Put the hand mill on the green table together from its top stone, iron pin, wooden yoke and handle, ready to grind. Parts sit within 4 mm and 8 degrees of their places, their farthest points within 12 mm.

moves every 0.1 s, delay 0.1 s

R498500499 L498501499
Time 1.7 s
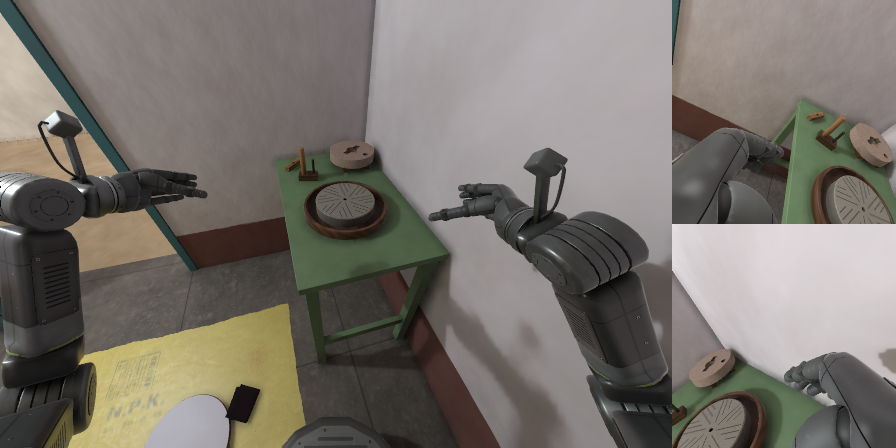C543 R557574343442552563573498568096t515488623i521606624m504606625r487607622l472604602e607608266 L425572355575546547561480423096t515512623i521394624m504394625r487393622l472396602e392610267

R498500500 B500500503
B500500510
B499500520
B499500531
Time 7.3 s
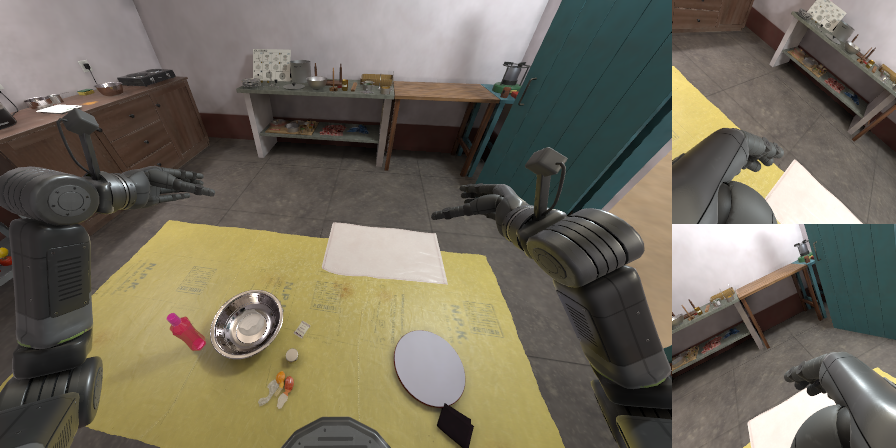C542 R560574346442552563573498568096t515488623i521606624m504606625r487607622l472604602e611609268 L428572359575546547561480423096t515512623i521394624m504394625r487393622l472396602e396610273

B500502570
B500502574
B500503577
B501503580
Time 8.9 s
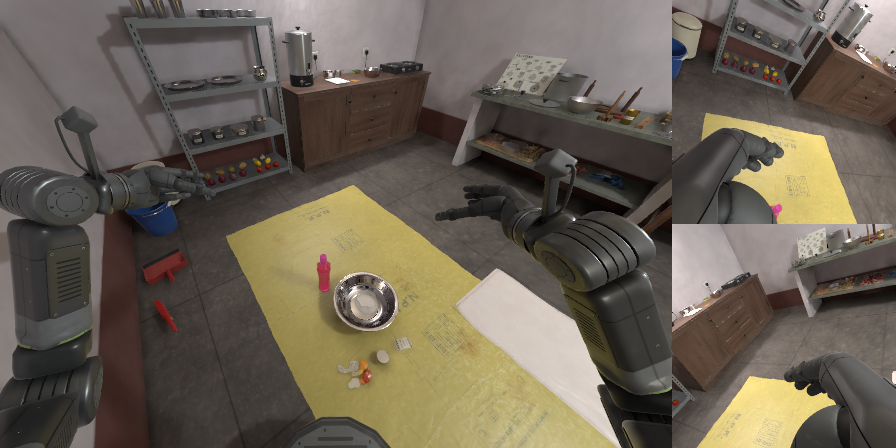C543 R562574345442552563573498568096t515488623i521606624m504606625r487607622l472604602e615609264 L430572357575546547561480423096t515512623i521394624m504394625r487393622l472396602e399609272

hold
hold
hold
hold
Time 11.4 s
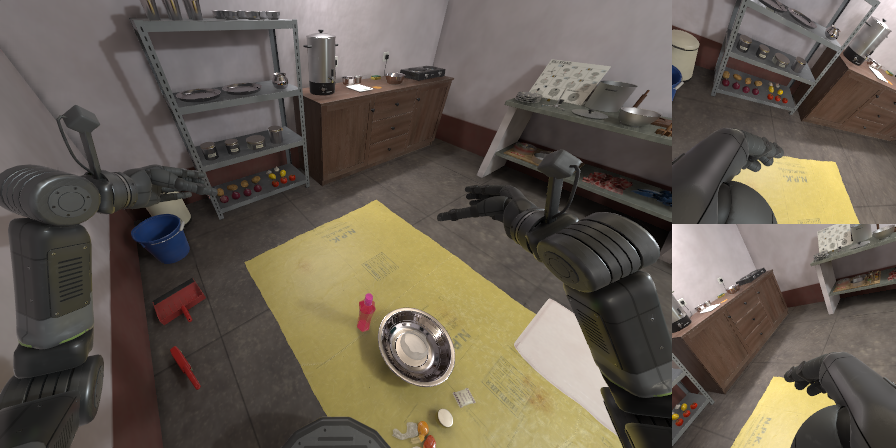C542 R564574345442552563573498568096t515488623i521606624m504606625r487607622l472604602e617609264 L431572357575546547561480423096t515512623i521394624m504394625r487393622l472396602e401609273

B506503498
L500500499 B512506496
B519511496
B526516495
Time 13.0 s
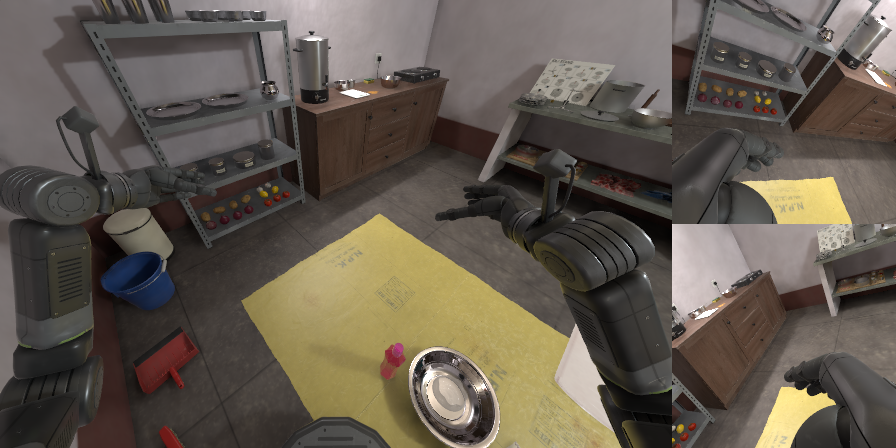C543 R562574345442552563573498568096t515488623i521606624m504606625r487607622l472604602e613609267 L430572357575546547561480423096t515512623i521394624m504394625r487393622l472396602e397609276

B560535489
B558533489
B556531489
B551529490
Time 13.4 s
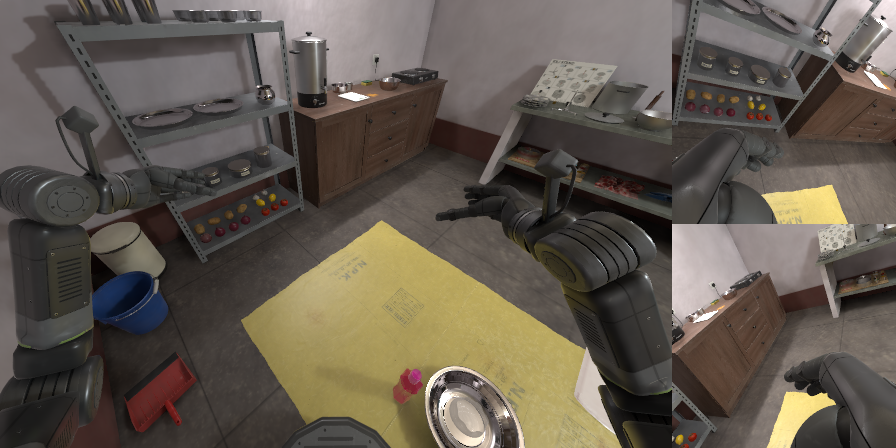C543 R562574345442552563573498568096t515488623i521606624m504606625r487607622l472604602e614609267 L430572357575546547561480423096t515512623i521394624m504394625r487393622l472396602e398609275

B547527491
B543525492
B538522493
B532518494
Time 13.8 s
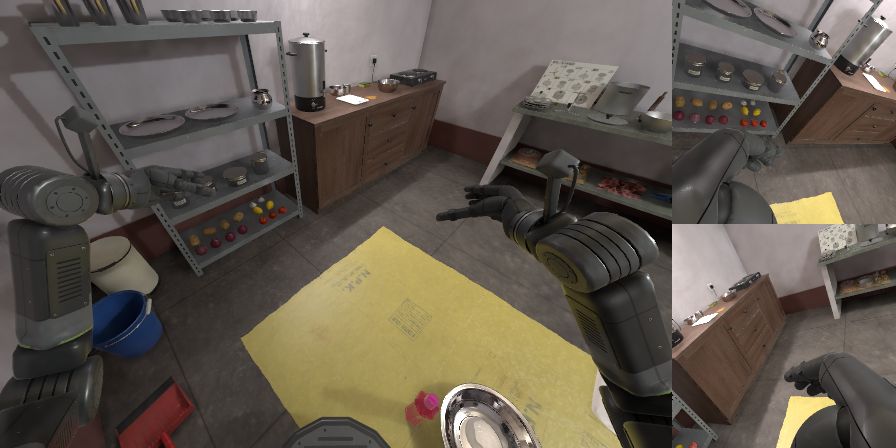C543 R562574344442552563573498568096t515488623i521606624m504606625r487607622l472604602e614609265 L430572357575546547561480423096t515512623i521394624m504394625r487393622l472396602e398609274

B526515495
B520512496
B513508498
B507503499
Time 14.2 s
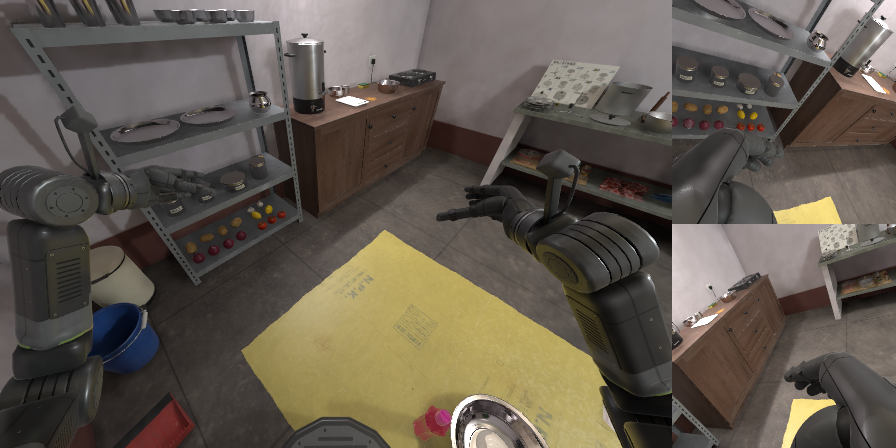C543 R562574344442552563573498568096t515488623i521606624m504606625r487607622l472604602e615609264 L431572357575546547561480423096t515512623i521394624m504394625r487393622l472396602e399609272

B504501498
B506501494
B512503488
B520505482
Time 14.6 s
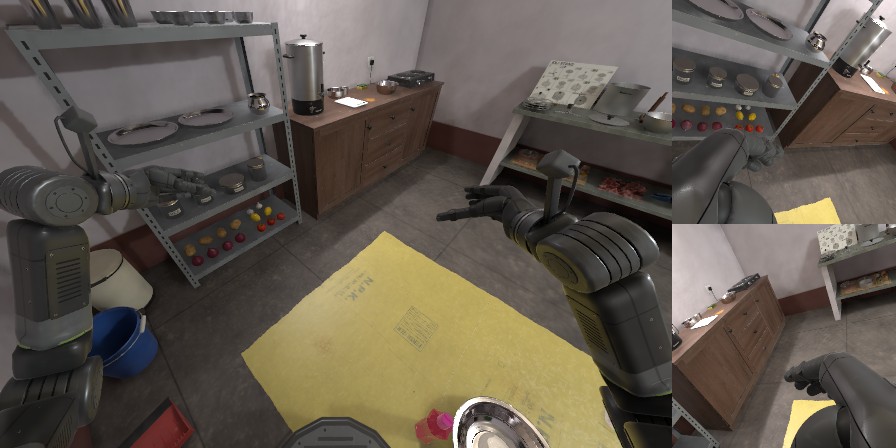C542 R562574345442552563573498568096t515488623i521606624m504606625r487607622l472604602e614609265 L430571357575546548561480423096t515512623i521394624m504394625r487393622l472396602e398609274

B528507476
B534508470
B540508462
B545509458
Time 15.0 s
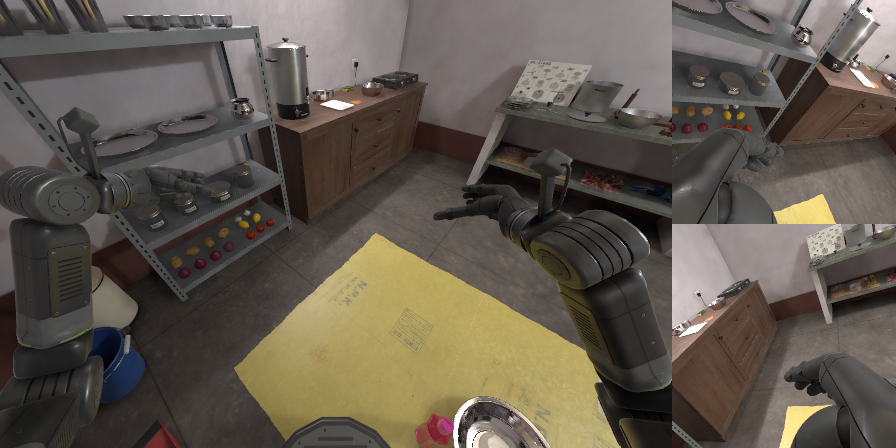C542 R561574347442552563573498568096t515488623i521606624m504606625r487607622l472604602e611609269 L429571359575546548561481423096t515512623i521394624m504394625r487393622l472396602e397610279

B551510456
B556511454
B560511449
B562512445
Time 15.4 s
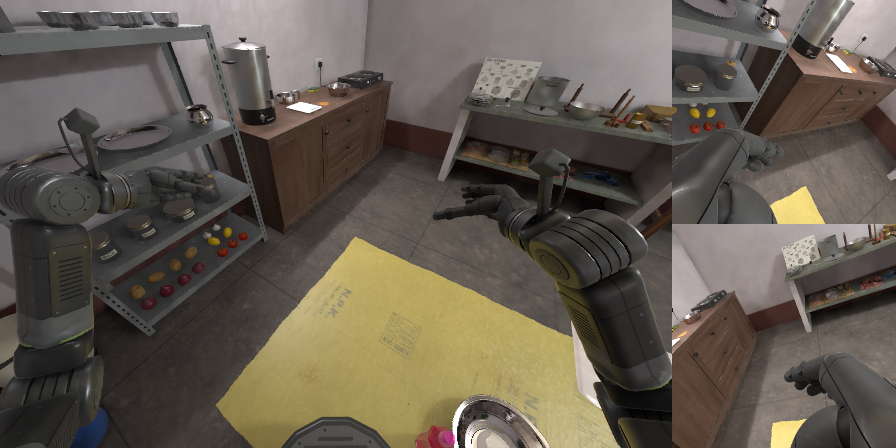C542 R562574345442552563573498568096t515488623i521606624m504606625r487607622l472604602e615609266 L430572358575546547561480423096t515512623i521394624m504394625r487393622l472396602e400610278

B564513440
B566513438
B568513437
B570514436
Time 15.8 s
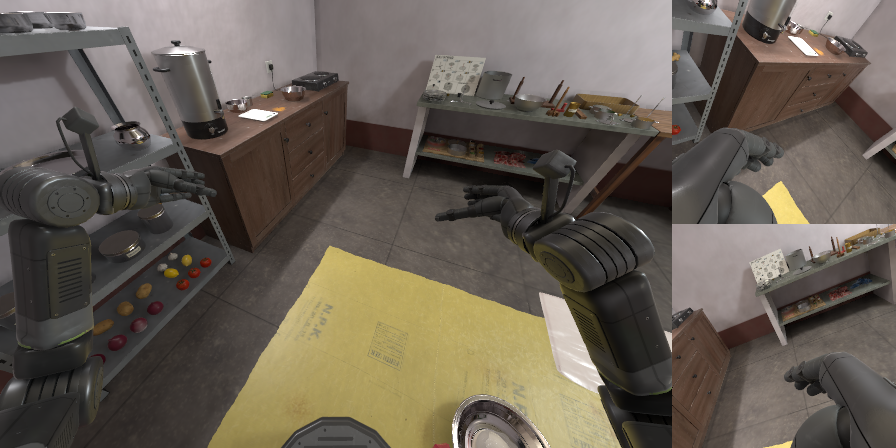C543 R562574345442552563573498568096t515488623i521606624m504606625r487607622l472604602e615609265 L430572357575546547561480423096t515512623i521394624m504394625r487393622l472396602e399610278

B571514434
B573513434
B570513437
B568514439
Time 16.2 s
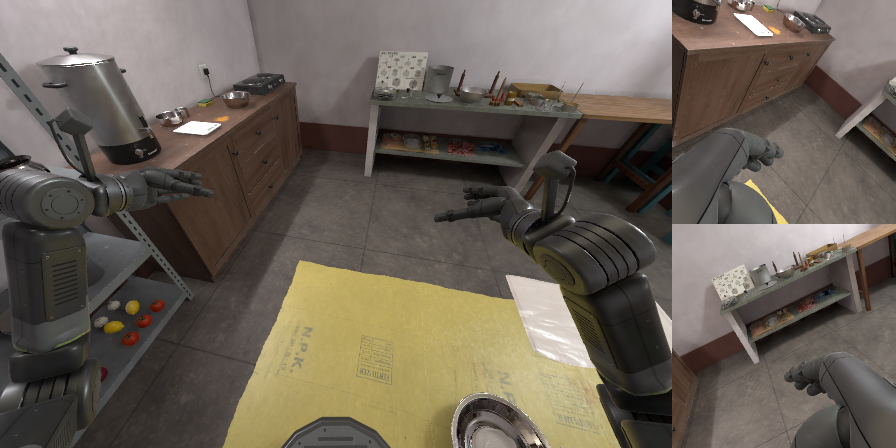C543 R560574343442552563573498568096t515488623i521606624m504606625r487607622l472604602e612609263 L428572355575546547561480423096t515512623i521394624m504394625r487393622l472396602e396610274

B566514440
B564513442
B560512445
B556511449
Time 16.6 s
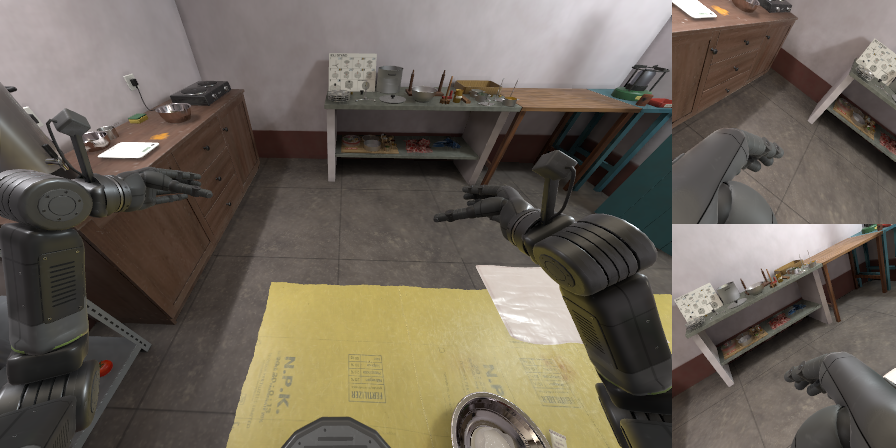C543 R560574343442552563573498568096t515488623i521606624m504606625r487607622l472604602e613609263 L428572355575546547561480423096t515512623i521394624m504394625r487393622l472396602e397610273

B551511453
B546510458
B541509463
B536508468
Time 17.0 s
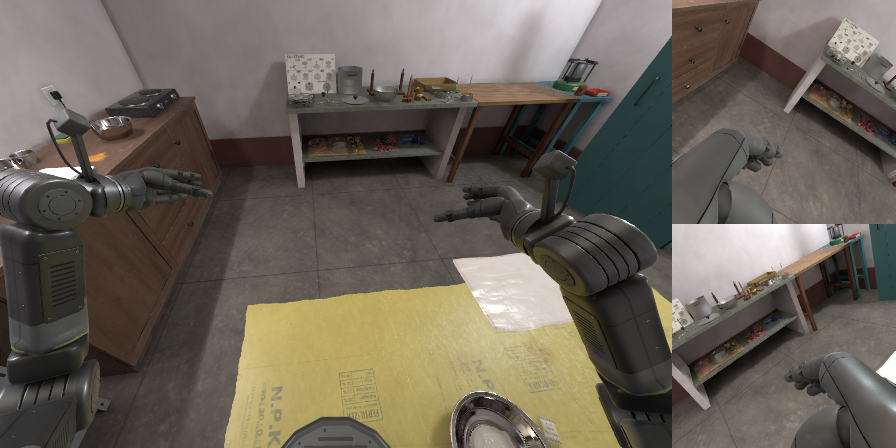C543 R560574343442552563573498569096t515488623i521606624m504606625r487607622l472604602e612609263 L428572355575546547561480423096t515512623i521394624m504394625r487393622l472396602e396610271

B529507473
B523505479
B517504485
B510502491
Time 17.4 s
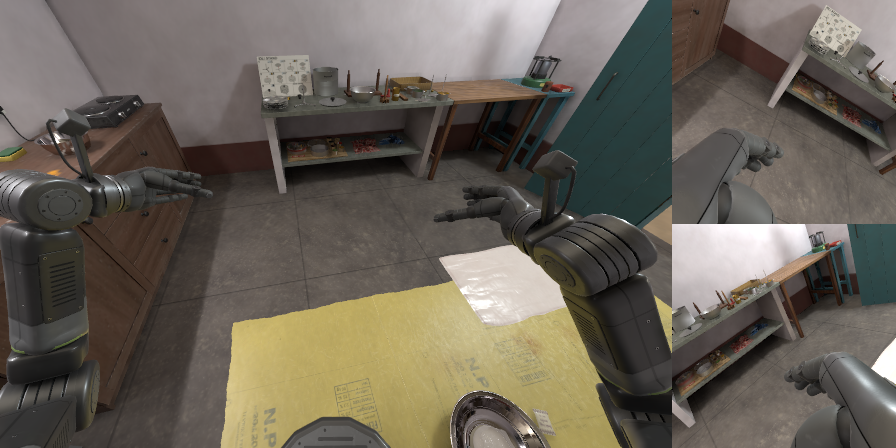C543 R560574343442552563573498568096t515488623i521606624m504606625r487607622l472604602e612609262 L428572355575546547561480423096t515512623i521394624m504394625r487393622l472396602e396610269

hold
B503500497
B507501494
B513502489
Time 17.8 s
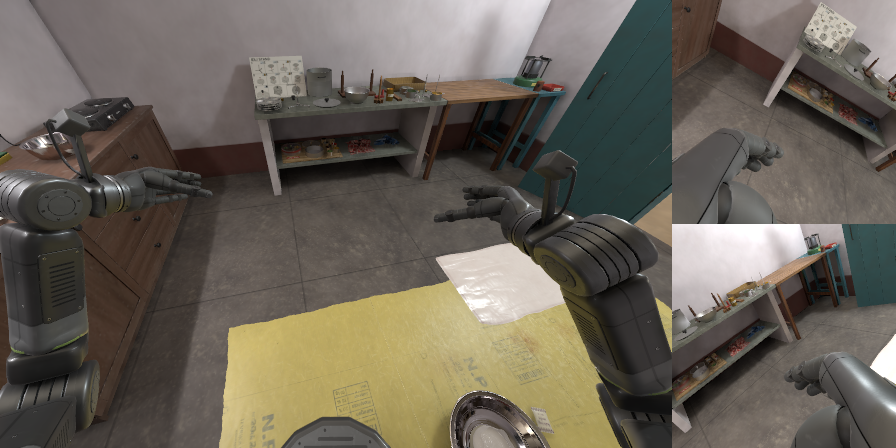C543 R560574343442552563573498568096t515488623i521606624m504606625r487607622l472604602e612609264 L428572355575546547561480423096t515512623i521394624m504394625r487393622l472396602e396610270

B518502485
B523503481
B527503477
B531503473
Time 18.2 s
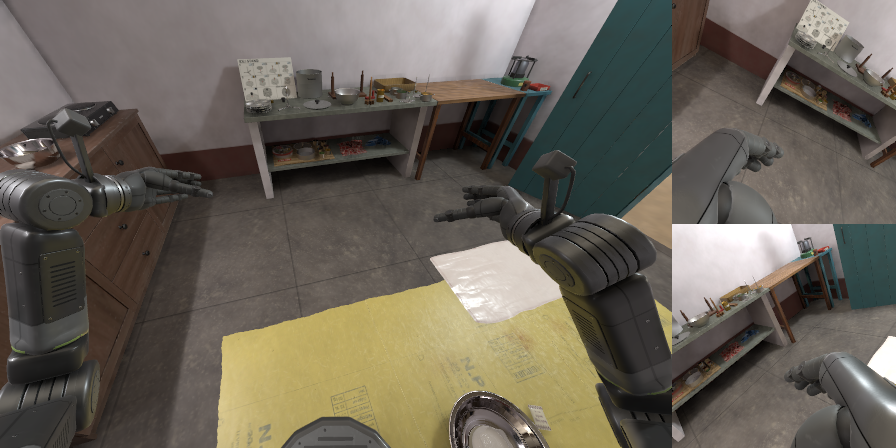C543 R560574343442552563573498568096t515488623i521606624m504606625r487607622l472604602e612609264 L428572355575546547561480423096t515512623i521394624m504394625r487393622l472396602e396610271

B535503469
B540504466
B544505463
B548505459
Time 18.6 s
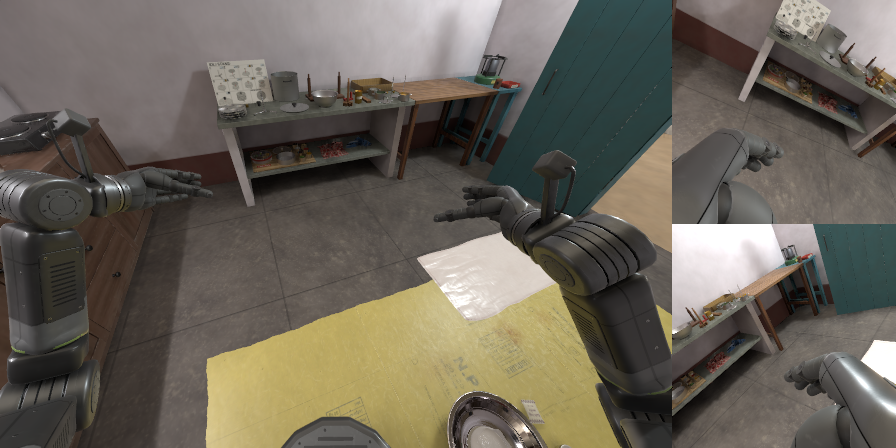C543 R560574343442552563573498568096t515488623i521606624m504606625r487607622l472604602e612609264 L428572356575546547561480423096t515512623i521394624m504394625r487393622l472396602e396610273

B551504455
B555504453
B558505451
B561505448
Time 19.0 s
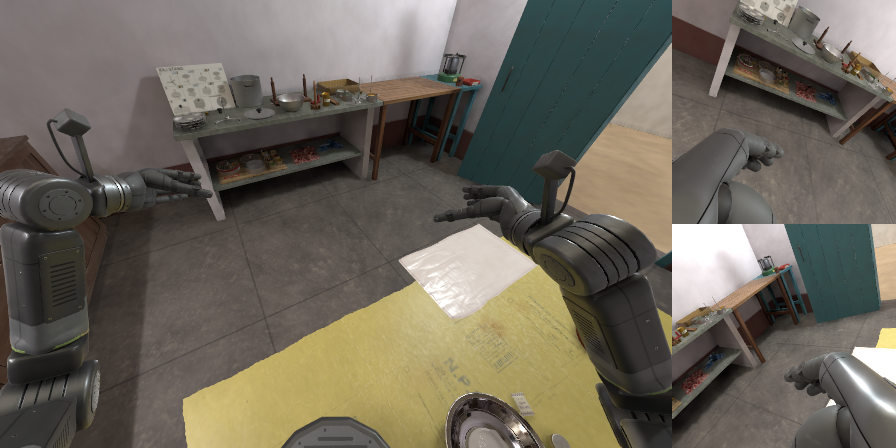C543 R560574343442552563573498568096t515488623i521606624m504606625r487607622l472604602e613609264 L428572356575546547561480423096t515512623i521394624m504394625r487393622l472396602e397610274

B563505445
B565505444
B567505443
B570505440
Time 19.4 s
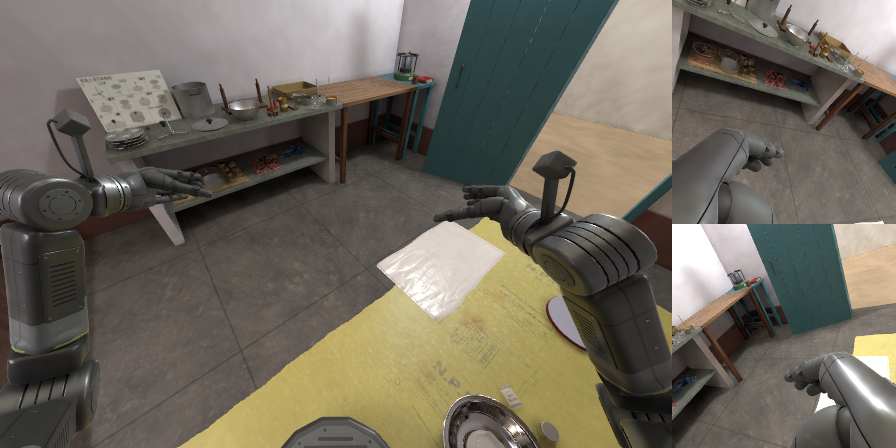C543 R560574343442552563573498568096t515488623i521606624m504606625r487607622l472604602e613609265 L428572356575546547561480423096t515512623i521394624m504394625r487393622l472396602e397610275

B569505440
B570505440
B572505439
B572505439
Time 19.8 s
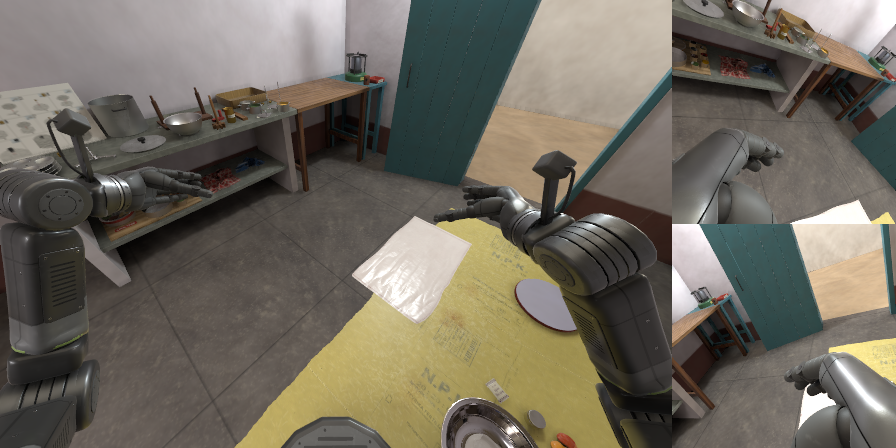C543 R560574343442552563573498568096t515488623i521606624m504606625r487607622l472604602e613609264 L428572355575546547561480423096t515512623i521394624m504394625r487393622l472396602e397610275

B571505438
B571505439
B571505439
B570505440
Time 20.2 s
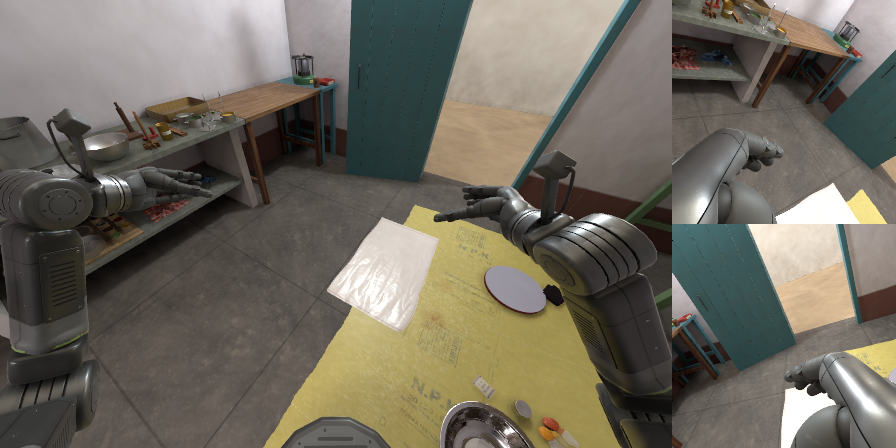C543 R560574343442552563573498568096t515488623i521606624m504606625r487607622l472604602e613609264 L428572355575546547561480423096t515512623i521394624m504394625r487393622l472396602e397610275

B567505442
B567505443
B564505445
B562505446
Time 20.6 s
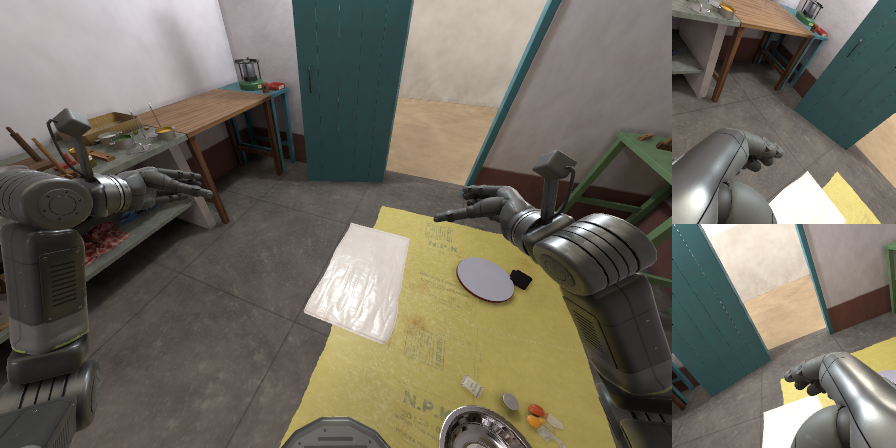C543 R560574343442552563573498568096t515488623i521606624m504606625r487607622l472604602e613609264 L428572355575546547561480423096t515512623i521394624m504394625r487393622l472396602e397610274

B559505449
B557505451
B553504454
B550504457
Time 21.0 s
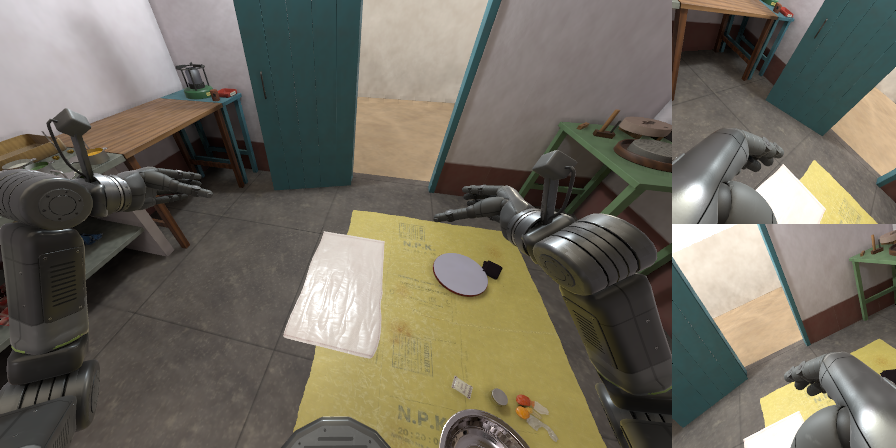C543 R560574343442552563573498568096t515488623i521606624m504606625r487607622l472604602e613609263 L428572355575546547561480423096t515512623i521394624m504394625r487393622l472396602e397610272

B547504460
B543504463
B538504468
B533504472
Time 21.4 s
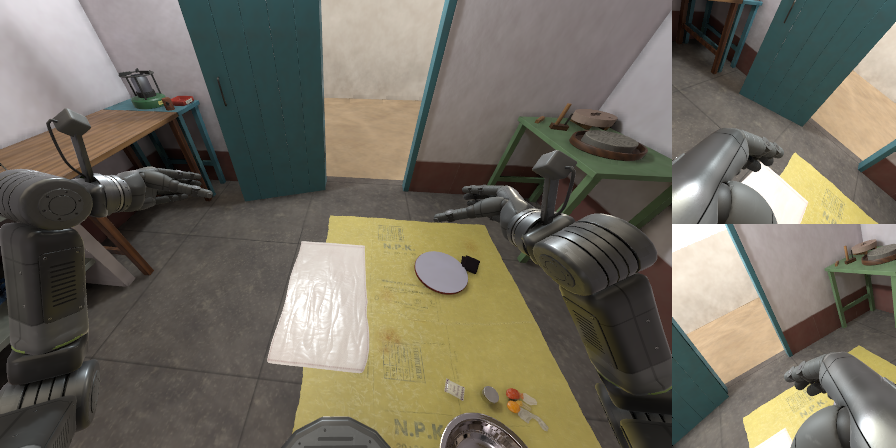C543 R560574343442552563573498568096t515488623i521606624m504606625r487607622l472604602e612609263 L428572355575546547561480423096t515512623i521394624m504394625r487393622l472396602e396610271

B529503475
B525503478
B521502482
B516502486
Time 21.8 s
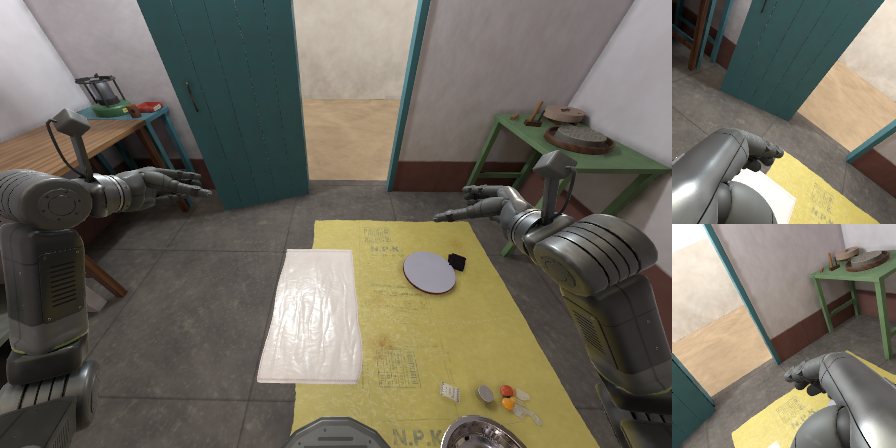C543 R560574343442552563573498568096t515488623i521606624m504606625r487607622l472604602e612609263 L428572355575546547561480423096t515512623i521394624m504394625r487393622l472396602e396610270

B510501491
B505501495
hold
hold
